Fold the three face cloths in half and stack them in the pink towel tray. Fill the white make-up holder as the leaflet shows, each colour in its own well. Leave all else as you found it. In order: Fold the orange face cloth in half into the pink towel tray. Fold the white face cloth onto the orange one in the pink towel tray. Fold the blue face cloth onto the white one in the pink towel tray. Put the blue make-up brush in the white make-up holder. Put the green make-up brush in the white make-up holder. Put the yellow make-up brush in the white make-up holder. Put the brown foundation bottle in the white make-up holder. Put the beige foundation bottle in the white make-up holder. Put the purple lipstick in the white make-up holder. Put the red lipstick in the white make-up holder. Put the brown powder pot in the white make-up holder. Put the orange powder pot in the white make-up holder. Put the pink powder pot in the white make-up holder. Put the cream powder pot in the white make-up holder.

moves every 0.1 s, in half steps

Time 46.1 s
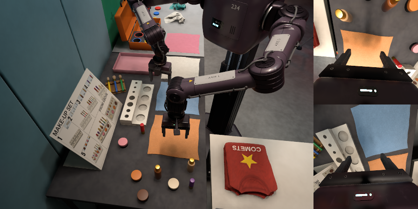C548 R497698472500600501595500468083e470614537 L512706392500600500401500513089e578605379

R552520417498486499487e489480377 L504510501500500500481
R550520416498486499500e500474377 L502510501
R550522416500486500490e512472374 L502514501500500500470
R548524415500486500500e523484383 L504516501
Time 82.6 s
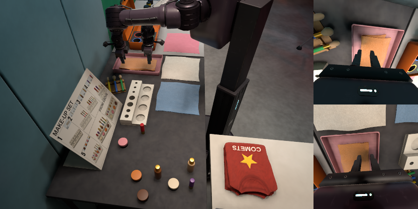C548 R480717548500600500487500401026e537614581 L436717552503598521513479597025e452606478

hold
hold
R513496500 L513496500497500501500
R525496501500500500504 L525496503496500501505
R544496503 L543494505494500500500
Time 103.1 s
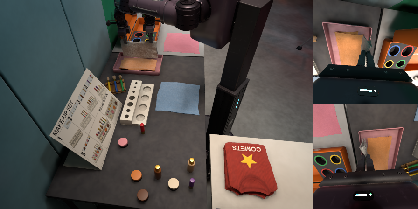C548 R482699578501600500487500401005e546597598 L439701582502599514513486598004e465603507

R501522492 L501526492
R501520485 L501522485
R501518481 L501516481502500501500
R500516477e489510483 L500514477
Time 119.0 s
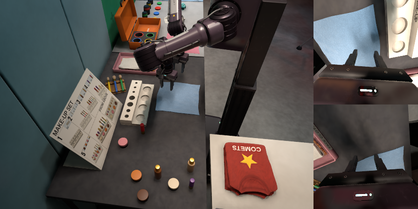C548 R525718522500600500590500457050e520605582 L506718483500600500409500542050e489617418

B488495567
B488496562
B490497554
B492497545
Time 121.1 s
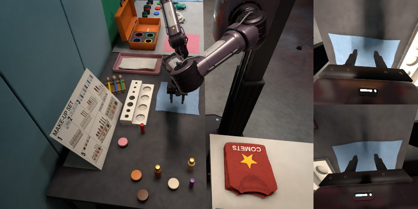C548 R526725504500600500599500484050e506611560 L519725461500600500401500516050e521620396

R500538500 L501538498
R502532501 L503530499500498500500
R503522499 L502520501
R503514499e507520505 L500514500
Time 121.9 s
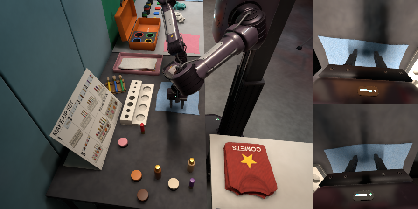C548 R526735504500600500599500484050e509621562 L519735461500600500401500515050e522625398

L502500501
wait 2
R502502501 L502502501
R502504501500500500494 L502502501500500500494
L502502501
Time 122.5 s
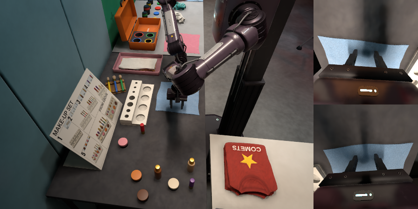C548 R526735504500600500599500484050e509621562 L519735461500600500401500515050e522625398

hold
hold
hold
hold
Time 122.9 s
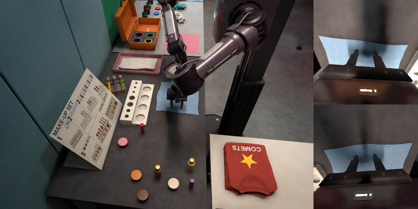C548 R526735504500600500599500484045e509621562 L519735461500600500401500515045e522625398

R502502501500500500495 L502502501500500500494
hold
R502502501500500500494 L502502501500500500495
hold
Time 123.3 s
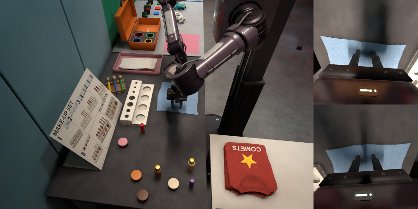C548 R526735504500600500599500484035e509621562 L519735461500600500401500515035e522625398

R502502501500500500495 L502502501500500500494
hold
R501502503500500500494 L503502499500500500495
hold
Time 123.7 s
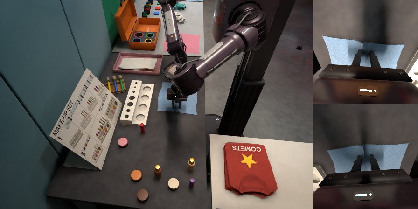C548 R526735504500600500599500484025e509621562 L519735461500600500401500515025e522625398

hold
R502502501500500500494 L503502499500500500494
hold
hold
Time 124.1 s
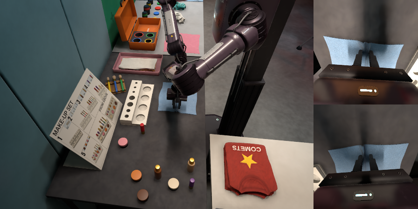C548 R526735504500600500599500484019e509621562 L519735461500600500401500515020e522625397

R502502501500500500495 L503502499498500499494
hold
hold
R504502501500500500495 L503502499500500500495
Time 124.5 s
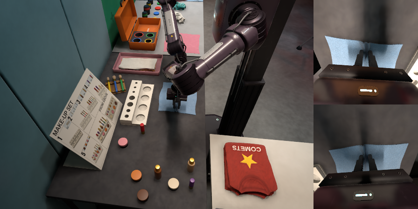C548 R525735504500600500599500484015e509621562 L519735461500600500401500515015e522625398

hold
hold
R504502501500500500496 L503502499500502500496
L503502499500502500496
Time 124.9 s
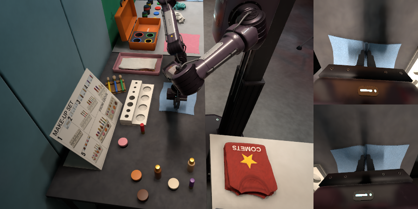C548 R525735504499600500599500484006e509621562 L519735461500600500401500516007e522625398

hold
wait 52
R506498502 L503500499
R506494502 L503496499
R506488500 L501488498
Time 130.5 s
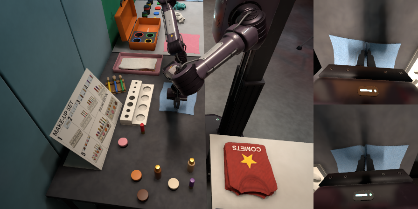C548 R525734504500600500599500484006e509621563 L519734461500600501401500516007e522625397

R504480499 L501480498
R502472501 L503472499
R500466500 L503466499
R502460501 L502462501
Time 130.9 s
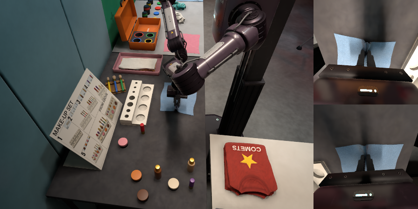C548 R526729504500600499599500484005e508618564 L519729461500600500401500516007e522622396

R502456501 L502456501e492474499
R501454503 L502454501
R503456503e496470501 L500454500
R502456501 L502454501498498499500
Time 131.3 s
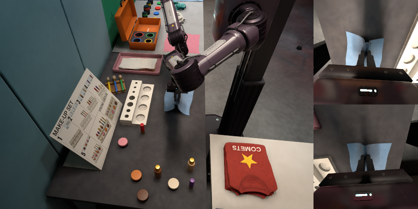C548 R526719504500600499599500484005e507612566 L519719461500600501401500516007e521617394

R502454501 L503456499
R502454501503500499500 L503456499
R502454501 L502454501
R502454501 L500454500
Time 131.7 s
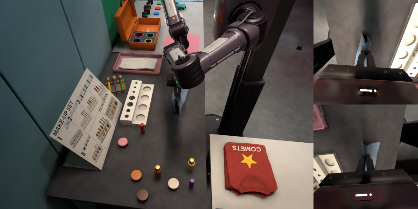C548 R526708504500600500599500484005e507606567 L519709461500600500401500515007e521612393

R504454501 L502454501e493466502
R502456501 L504454501e488448504
R502456501 L502456501e490446505
R502458501500498500500 L501460503e492452505
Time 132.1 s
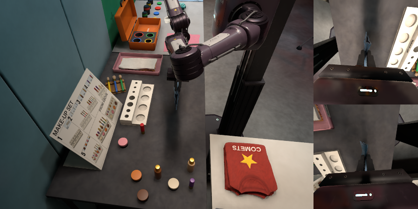C548 R526698504500600500599500484005e507600568 L519698461500600500401500515007e519602393

R502464501 L502464501e494464504
R502472501e502474501 L502470501e497474501
R502478501e500466500 L502476501e499478504
R504484501e499472497 L502484501e500480506
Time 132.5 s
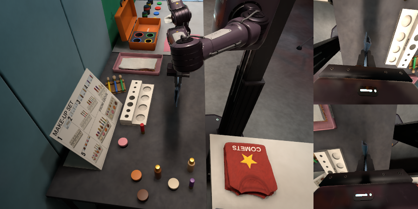C548 R526692504500600500599500485005e507594568 L519692461500600500401500515007e519595394

R504490501e499480496 L502492501e499478504
Re501488496 L502496501e497488501
hold
hold
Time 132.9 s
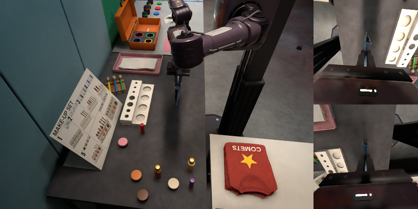C548 R526691504500600500599500485005e507591568 L519691461500600500401500515007e518592394

hold
hold
hold
hold
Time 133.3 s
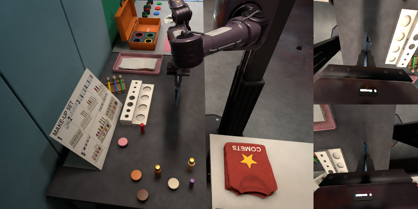C548 R526691504500600500599500485005e507591568 L519691461500600500401500515007e518592394

hold
hold
hold
hold
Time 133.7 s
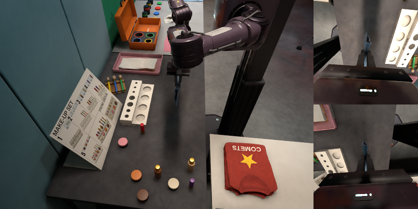C548 R526691504500600500599500485005e507591568 L519691461500600500401500515007e518592394

hold
hold
hold
hold
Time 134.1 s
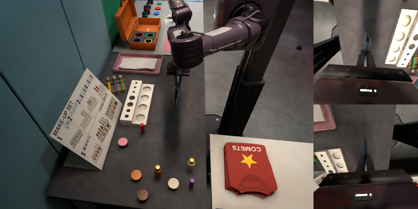C548 R526691504500600500599500485005e507591568 L519691461500600500401500515007e518593394

hold
hold
hold
hold
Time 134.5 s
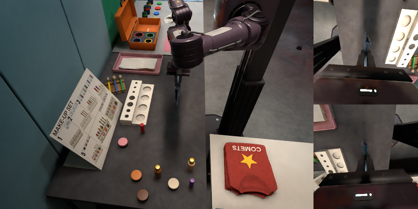C548 R526691504500600500599500485005e507591568 L519691461500600500401500515007e518593394

hold
hold
hold
hold
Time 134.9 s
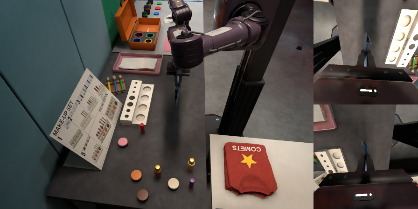C548 R526691504500600500599500485005e507591568 L519691461500600500401500515007e518593394

hold
hold
hold
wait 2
B501500497
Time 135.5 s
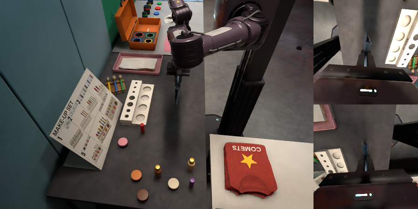C548 R526691504500600500599500485005e507591568 L519691461500600500401500515007e518593394

B502501489
B504501478
B506502467
B508503456
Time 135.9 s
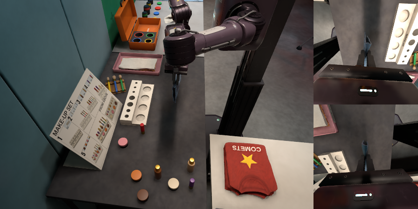C548 R525691508500600500598500479005e510591573 L515691465500600500402500522007e511593399

B510503447
B511503439
B512503433
B513504428
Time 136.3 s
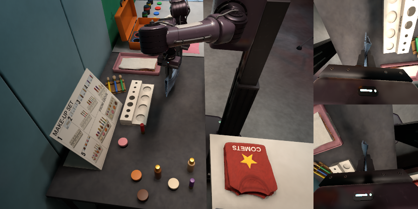C548 R524691520500600500592500461005e522591586 L507691480500600500408500539007e490593415

B514504426
B514504425
B513504425
B513504427
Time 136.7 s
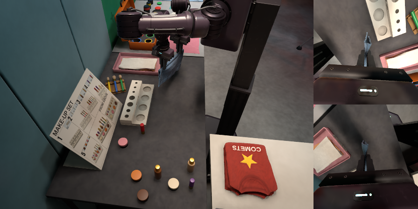C548 R526691534500600500580500441005e539591599 L500691499500600500420500559007e469593440

B512503432
B511503439
L503498499 B510503446
R503498499 B508503455
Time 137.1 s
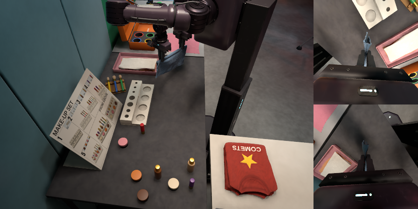C548 R531691546500600500567500426005e556591607 L499691517500600500433500574007e456592465

B506502465
B504501476
B503501487
hold
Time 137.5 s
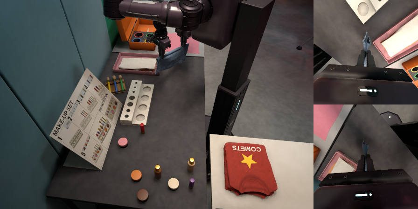C548 R534691550500600500561500421005e564591610 L499691524500600500439500579007e453592476

hold
hold
hold
hold
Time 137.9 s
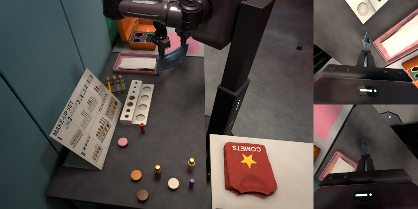C548 R533691550500600500561500421005e563591610 L499691524500600500439500579007e452592476

hold
hold
R499498502500502500500 L497498503500502500500
R495498502500504500500 L493498508500504500500
R486500508500506500500 L483498517500506500500
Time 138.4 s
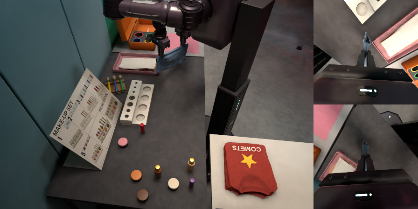C548 R533690551500600500560500420005e564591610 L498691525500600500440500580007e453592475

R481500512500510500500 L474498525500510500500
R472498518500514500500 L464498534500514500500
R467498520500516500500 L457498542502516501500
R465498521500518500500 L454498545502516501500
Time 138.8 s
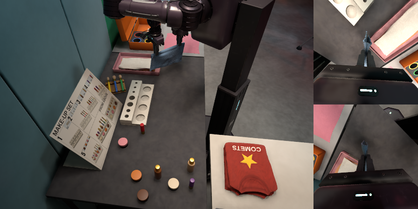C548 R526691555501600500552499415005e564592610 L490691532500600500448500585007e453592476

R464498523501518503500 L453498547499518502500
R464498523501518503500 L451498546499518502500e506488525
R464498523500518500500 L451498546500518500500e508488526
R463498520500518500500 L451498546502518501500
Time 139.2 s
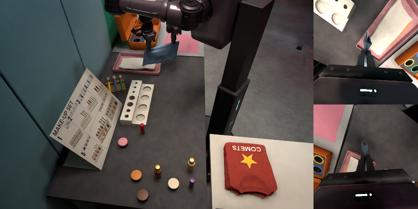C548 R518690560500600500540500408005e563592609 L478690543500600499460501592007e454590481

R461500520499518502500 L451498546502518501500
R459498519499518502500 L451498546502520501500
R458498521500518500500e484498490 L451498546502520501500
R459500519502520501500e479498486 L451498546504518501500
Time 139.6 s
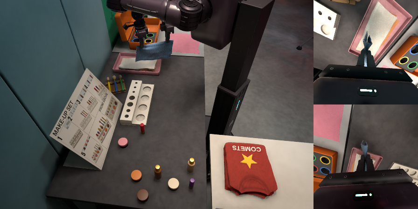C548 R508690565500600500526500404005e561592608 L467691554500600500474500597007e456589487

R457500518502520501500 L451498548506520502500
R457498518500520500500 L451498546508520503500
R456498516500520500500 L451498546508520501500
R456500516500520500500 L451498546508520501500
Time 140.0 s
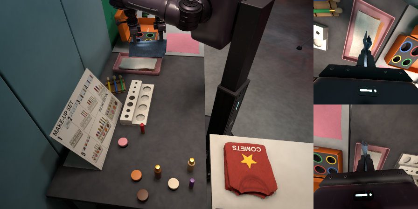C548 R498691569500600500511500401005e556593605 L455690564500600505489495599007e458590493

R456500516500520500500 L451500546508520501500e517504536
R457498514499520502500 L454500545508520501500
R458498515501520503500 L456498544509520503500
R465500513502516501500 L464498536508516503500
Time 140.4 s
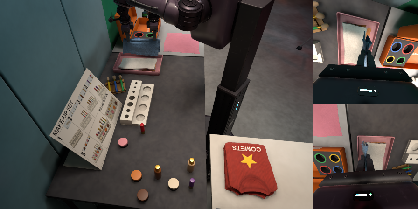C548 R487691573500600500495500400005e551595600 L444691575501599511505489599007e461591500

R472500507500512500500 L471498526506512502500
R482498504500508500500 L481498518504508501500
R492498504500506500500 L490498509502506501500
R499498502 L499498504
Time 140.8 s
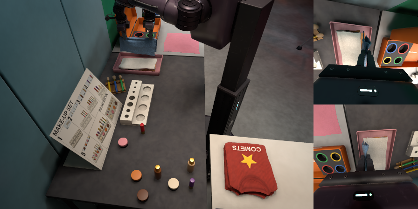C548 R482691574500600500488500401005e548596597 L439691580502599513512486598007e464593504

L503498499502500501500
hold
hold
hold
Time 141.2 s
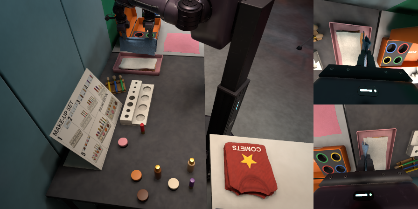C548 R482691574500600500488500401005e548596597 L439691580502599514512486598007e464593504

hold
L503498499
R504498499
hold
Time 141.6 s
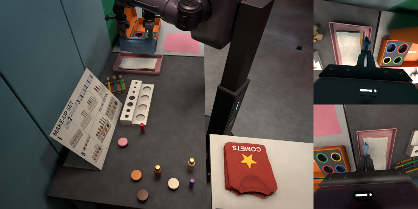C548 R482691574500600500488500401005e548596597 L439691580502599514512486598007e464593504

hold
hold
hold
hold
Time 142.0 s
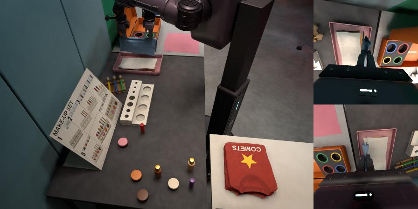C548 R482691574500600500488500401005e548596598 L439691580502599514512486598007e464593504

hold
hold
hold
hold
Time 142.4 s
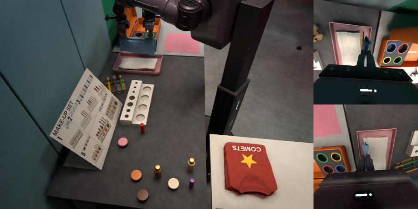C548 R482691574500600500488500401005e548596598 L439691580502599514512486598007e464593504

hold
hold
R504500499 L503500499
R504502501 L503504499
R503506503 L503510499
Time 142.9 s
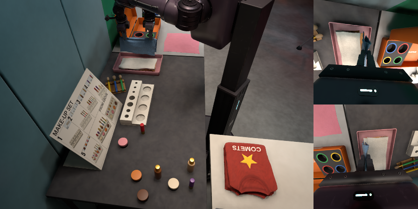C548 R483691574500600500488500401005e548596598 L439691580502599514512486598007e464593504

R505510504 L502516501
R504514506 L503524503
R504518508 L503526503
R505520508500502500500 L504528501
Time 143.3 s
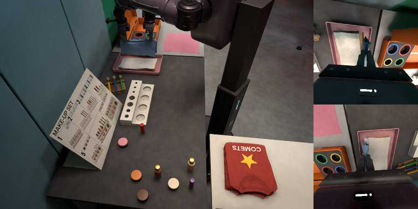C548 R483695576500600500488500401005e548598598 L439697581502599514512486598007e465597506

R506520506 L504530501
R505520504e494508494 L503530499
R503522499 L501526496
R501522492 L502524490
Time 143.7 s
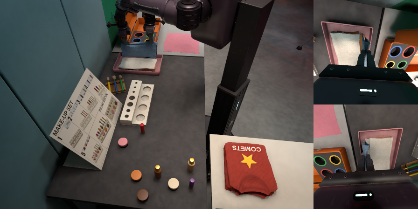C548 R483700577500600500487500401005e548600597 L439704581502599514512486598007e466601508

R501522485 L501520485
R501518481 L499518480
R500514477 L499514478
R501512475 L500510477
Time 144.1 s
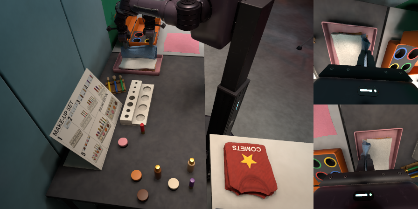C548 R482704573500600500487500401005e546603595 L439708578502599514512486598007e465603505

R501512475 L500508477502500501500
R501514475 L500510477
R501514475 L500510477503500499500
R500514477 L499510478
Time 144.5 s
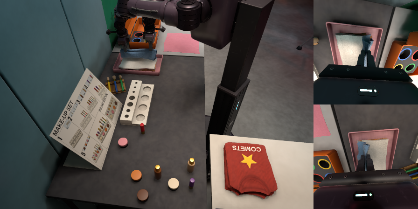C548 R482708568500600500487500401005e544606592 L438711573502599515512484598007e462604500

R500516477 L499512478
R502516477 L501512479502502501500
R500516477 L501512479
R499516478 L499512478502500501500
